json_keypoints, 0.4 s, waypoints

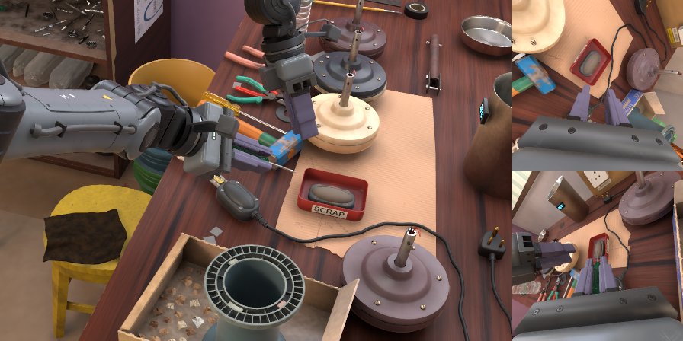R 538 9 152, 72 46 -53, 20 -86 -47, 13. L 587 120 144, 41 -26 -87, 41 -80 44, 30. Camera 642 -720 782, -11 74 -66, 97 23 9
{"right": {"points": [451.9, -45.2, 215.5, 534.6, 23.4, 159.7, 541.2, -4.6, 144.4]}, "left": {"points": [537.9, 151.7, 248.7, 597.6, 100.1, 154.9, 577.3, 139.8, 133.3]}}

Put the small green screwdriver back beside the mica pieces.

{"right": {"points": [448.3, -7.5, 187.0, 532.9, 70.4, 151.3, 535.9, 57.4, 136.0]}, "left": {"points": [506.0, 166.9, 272.8, 563.2, 102.2, 186.0, 530.5, 128.1, 159.2]}}
